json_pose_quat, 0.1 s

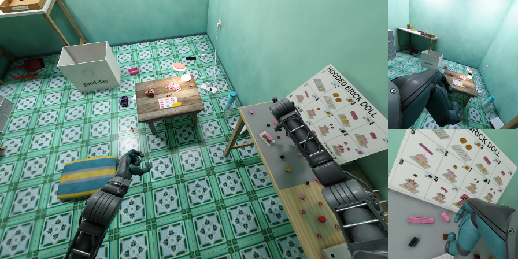R 504 -548 811, 0 1 -100, -32 -95 -1, 15, tips 18 26 106, 17 68 108, 6 43 74, -10 40 66. L 467 120 922, 31 -67 -67, -91 -42 1, 13, tips 18 -27 107, 17 -67 107, 6 -44 74, -10 -40 66. Base. Head -13 60. Camera 225 -15 1515, 49 -11 -87, -23 -97 0
{"right": {"position": [0.504, -0.548, 0.811], "rotation": [0.004, -0.987, 0.163, 0.000], "gripper": 0.015, "thumb": [0.018, 0.026, 0.106], "index": [0.017, 0.068, 0.108], "middle": [0.006, 0.043, 0.074], "ring": [-0.010, 0.040, 0.066]}, "left": {"position": [0.467, 0.120, 0.922], "rotation": [0.222, 0.772, -0.489, 0.340], "gripper": 0.013, "thumb": [0.018, -0.027, 0.107], "index": [0.017, -0.067, 0.107], "middle": [0.006, -0.044, 0.074], "ring": [-0.010, -0.040, 0.066]}, "base": [0.000, 0.000, 0.000], "head": [-0.227, 1.048]}

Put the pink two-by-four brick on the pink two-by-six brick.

{"right": {"position": [0.503, -0.572, 0.811], "rotation": [-0.001, -0.964, 0.268, 0.000], "thumb": [0.017, 0.026, 0.107], "ring": [-0.010, 0.040, 0.065]}, "left": {"index": [0.017, -0.066, 0.107], "middle": [0.006, -0.043, 0.074]}}
